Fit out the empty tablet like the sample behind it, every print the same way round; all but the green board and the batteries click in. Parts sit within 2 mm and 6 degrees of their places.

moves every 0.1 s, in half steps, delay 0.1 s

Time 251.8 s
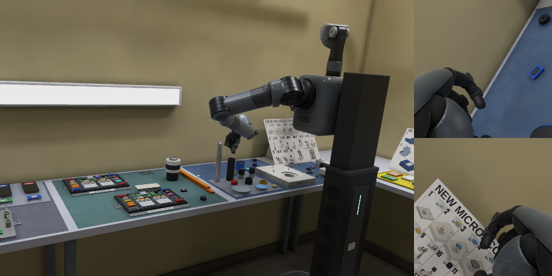C512 R649569797500600500428500570016t517524608i526569609m506544575r487540567e707574722 L548624730482598502510504401021t517480608i526428609m506457575r487460567e520551629

L571524540501536503500
L569532532501538503500
L560544519502536501500
L548556503502532501500
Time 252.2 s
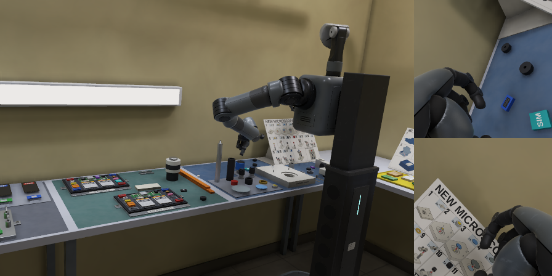C512 R649569797500600500428500570016t517524608i526569609m506544575r487540567e707574723 L564631739482598507482504402021t517480608i526428609m506457575r487460567e524555639

L532558490502524501500
L517550484502516501500
L508530486
L504512493
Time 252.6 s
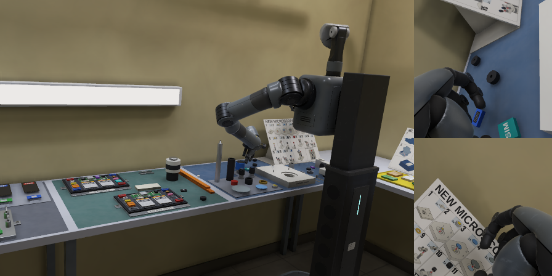C512 R649569797500600500428500570016t517524608i526569609m506544575r487540567e707574723 L570642737482598511467504406021t517480608i526428609m506457575r487460567e527561639

hold
L500500500
hold
L498508499500502500500
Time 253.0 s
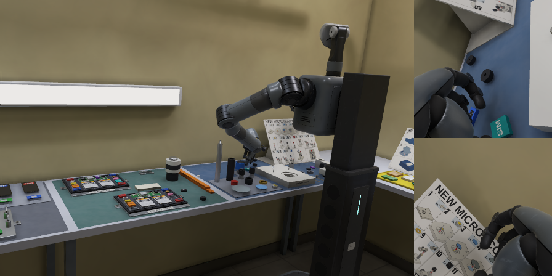C512 R649569797500600500428500570016t517524608i526569609m506544575r487540567e707574723 L570643737482598511467505406021t517480608i526428609m506457575r487460567e527561638

L497522501
L499530502498502499500
L500528500
L500522500e507508504
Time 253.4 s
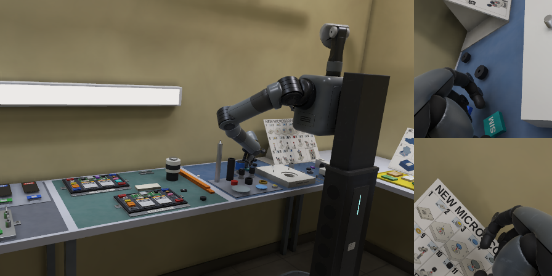C512 R649569797500600500428500570016t517524608i526569609m506544575r487540567e707574723 L570648737483598511465504406021t517480608i526428609m506457575r487460567e529564639

L500516500e505506503
L500508500e503504499
Le501502498
L500500500
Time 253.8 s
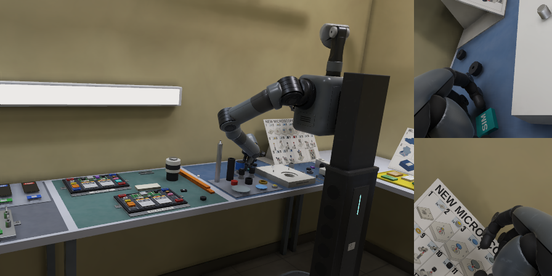C512 R649569797500600500428500570016t517524608i526569609m506544575r487540567e707574723 L570650737483598511465504406021t517480608i526428609m506457575r487460567e530565639

Lt500497500i500503500
Lt500495500i499505500
Li499505500
Li499505500
Lt500498500i499505500
Li499505500
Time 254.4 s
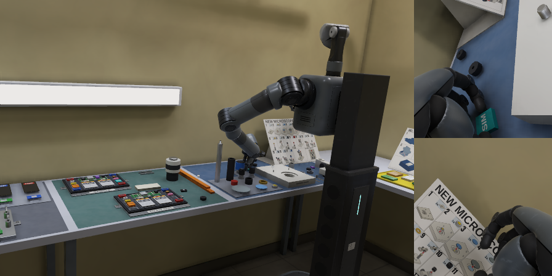C512 R649569797500600500428500570016t517524608i526569609m506544575r487540567e707574723 L570650737483598511465504406013t517475608i526434609m506457575r487460567e530565639

Lt500497500i499505500
Lt500500499i500502499
Lt501497498i500503497m500500498r500500498
Lt501495498i500505497m500500497r500500497
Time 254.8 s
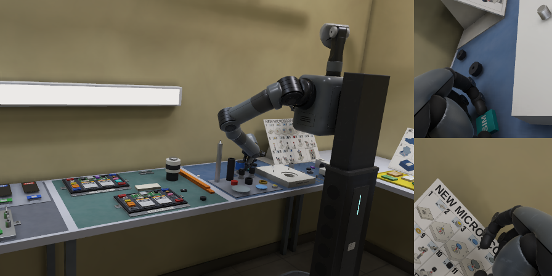C512 R649569797500600500428500570016t517524608i526569609m506544575r487540567e707574723 L570650737483598511465504406011t517475608i525437609m506457575r487460567e530565639

Lt501498499i500502499m500500497r500500497
L500494500i500504498m500500497r500500497
L500486500t501498499m500500497r500500497
L500478500t500495498i499507497m500500497r500500497
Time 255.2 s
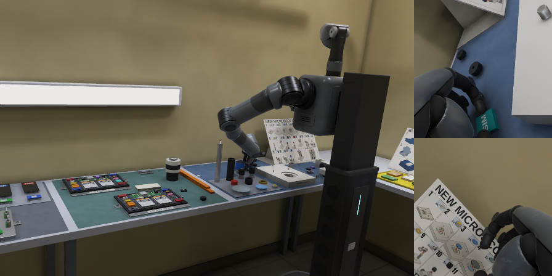C512 R649569797500600500428500570016t517524608i526569609m506544575r487540567e707574723 L570649737483598511465504406010t517473607i525437609m506456571r487460563e529564639

L500472500
L500468500t500493497i499508497m500500497r500499497
L500472500
L500484500m500500497r500499498
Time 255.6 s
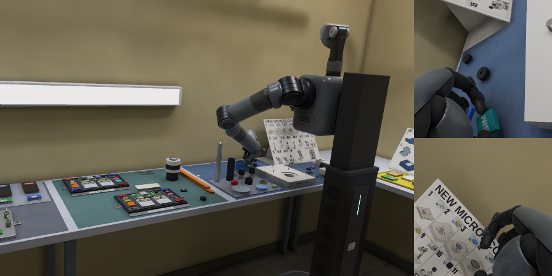C512 R649569797500600500428500570016t517524608i526569609m506544575r487540567e707574723 L570643737483598511465504406010t517473608i525437609m506456567r487459559e527560639

hold
Lt501494497m500499498r500499499
L500500500
L503496499
L508476498500502500500
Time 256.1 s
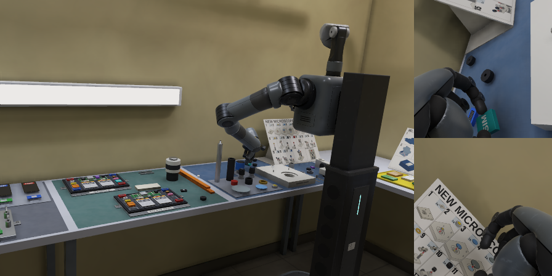C512 R649569797500600500428500570016t517524608i526569609m506544575r487540567e707574723 L570642737483598511465504406010t517473608i525437609m506455564r487458557e527560639

L513454493500506500500e483466502
L515440467500510500500e472454485
L512434439501512503500e464450458
L501446414501512503500e464454435
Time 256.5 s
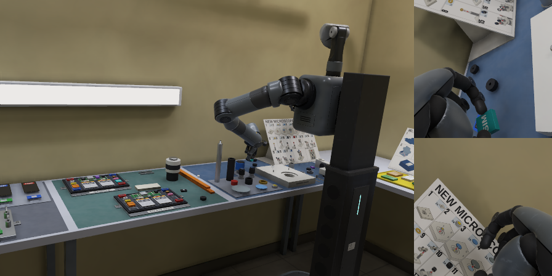C512 R649569797500600500428500570016t517524608i526569609m506544575r487540567e707574723 L573632732483598512461504408010t517473608i525437609m506455564r487458557e521551635

L492462400501512503500e467456421
L485476397502512501500
L479482396502512501500
L474490395499512502500
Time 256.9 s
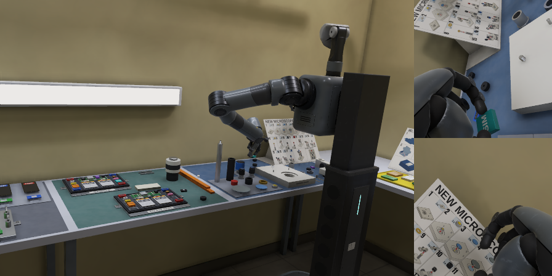C512 R649569797500600500428500570016t517524608i526569609m506544575r487540567e707574723 L571624712482597515452505412010t517473608i525437609m506455564r487458557e516542615

L472496396499512502500
L467500396500512500500
L461502400500512500500
L454506403501512503500
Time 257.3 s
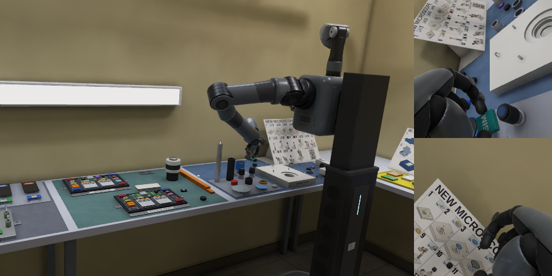C512 R649569797500600500428500570016t517524608i526569609m506544575r487540567e707574723 L565622689483597518445505417010t517473608i525437609m506455564r487458557e517531594

L452510411501512503500
L460510431500510500500
L469508452498508499500
L476506464498506499500
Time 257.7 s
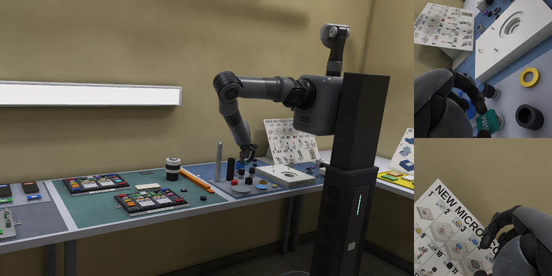C512 R649569797500600500428500570016t517524608i526569609m506544575r487540567e707574723 L556624672483597520438505422010t517473608i525437609m506455564r487458557e522523581

L477506467499506502500
L476508464499506502500
L471508462500506500500
L466508461500506500500
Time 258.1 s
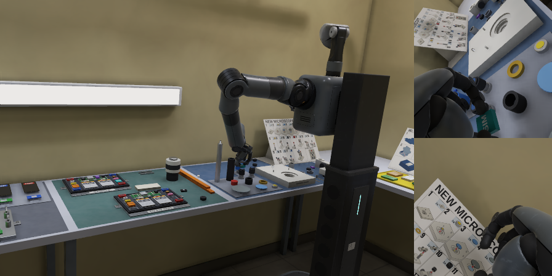C512 R649569797500600500428500570016t517524608i526569609m506544575r487540567e707574723 L551625665484597520435504425010t517473608i525437609m506455564r487458557e527521574

L464508461500506500500
L463508460499506502500
L449512450499508502500e520490472
L432514436499508502500
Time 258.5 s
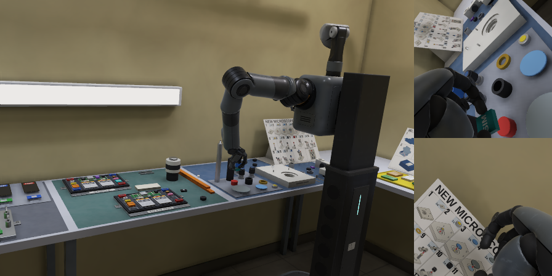C512 R649569797500600500428500570016t517524608i526569609m506544575r487540567e707574723 L543627656485597520431504428010t517473608i525437609m506455564r487458557e531519568

L421516431497508501500
L418514433497506501500
L414510436497504501500
L416508437496504503500
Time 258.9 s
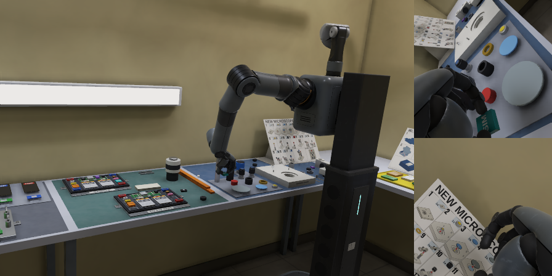C512 R649569797500600500428500570016t517524608i526569609m506544575r487540567e707574723 L526630641485597520427503432010t517473608i525437609m506455564r487458557e534517565

L414504440496500503500
L413504442495498502500
L411504441495496502500
L410506443496496503500
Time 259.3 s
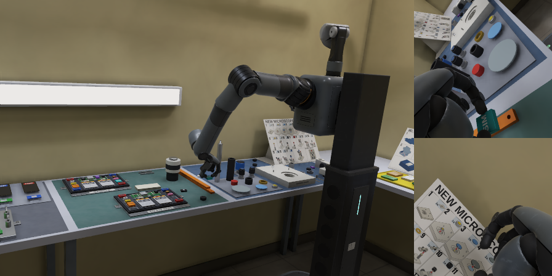C512 R649569797500600500428500570016t517524608i526569609m506544575r487540567e707574722 L507631628484597517427501432010t517473608i525437609m506455564r487458557e533518565

L412512444496496503500
L414520445496496503500
L424528448496496503500
L436536454
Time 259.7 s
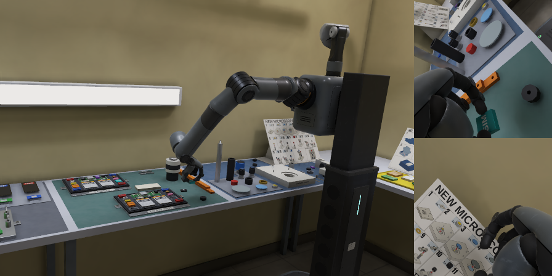C512 R649569797500600500428500570016t517524608i526569609m506544575r487540567e707574723 L488634615483597515429498430010t517473608i525437609m506455564r487458557e532529565

L453536466497498501500
L469528477
L483516489497500501500
hold
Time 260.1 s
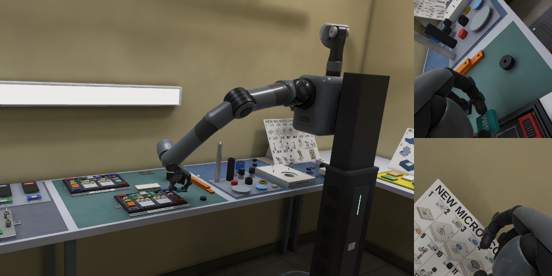C512 R649569797500600500428500570016t517524608i526569609m506544575r487540567e707574723 L479641608483598514429497429010t517473608i525437609m506455564r487458557e532539567

hold
hold
L489514487500502500500
L481528476
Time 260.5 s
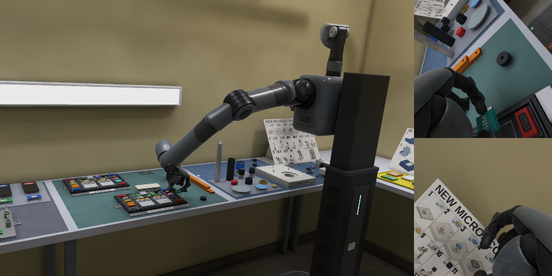C512 R649569797500600500428500570016t517524608i526569609m506544575r487540567e707574722 L479642608483598513429497430010t517473608i525437609m506455564r487458557e531541568

L486524484
L495514497
L499508502
hold
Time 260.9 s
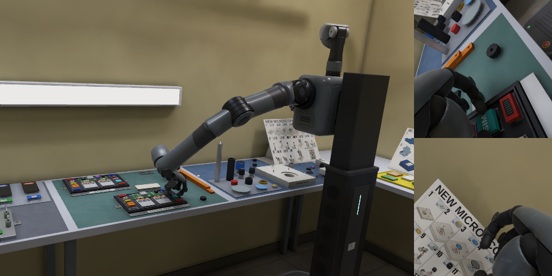C512 R649569797500600500428500570016t517524608i526569609m506544575r487540567e707574723 L476646605483598513429497430010t517473608i525437609m506455564r487458557e531546570

L502502501
hold
hold
hold
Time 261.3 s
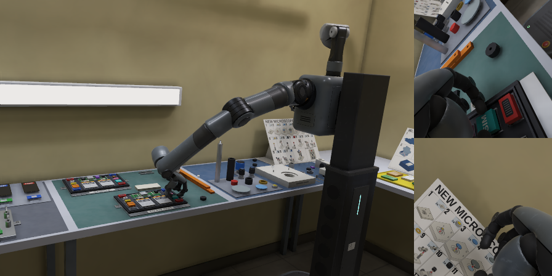C512 R649569797500600500428500570016t517524608i526569609m506544575r487540567e707574723 L477647605483598513429497430010t517473608i525437609m506455564r487458557e531546570

hold
Lt501497499i500504498
Lt501500500i500501500
Lt500501500i500499500
Lt499502500i500498500
